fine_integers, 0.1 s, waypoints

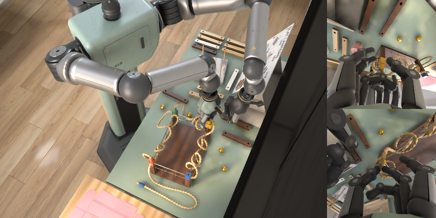R 441 173 163, 8 0 -100, 6 -100 0, 1, tips 0 -11 146, 23 49 147, 0 8 145, -23 -21 97. L 484 241 168, -17 -24 -96, 80 -59 1, 23, tips 0 21 144, 23 -25 146, 0 -20 147, -23 22 97. Base. Camera 990 -337 1442, -46 25 -85, 56 83 -6
44097,17303,16308,-31354,-925,-1207,124,0,-1128,14552,2303,4862,14688,0,766,14536,-2303,-2145,9696,48446,24084,16763,26574,13390,-3964,2306,0,2092,14442,2303,-2460,14647,0,-1984,14664,-2303,2154,9727,0,0,0

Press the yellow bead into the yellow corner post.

44077,17338,15686,-31360,-931,-1202,0,0,-956,14539,2303,4898,14687,0,440,14485,-2303,-2149,9765,48491,24097,16725,26550,13372,-3997,2287,0,2082,14449,2303,-2316,14638,0,-1972,14669,-2303,2164,9834,-21,-15,0
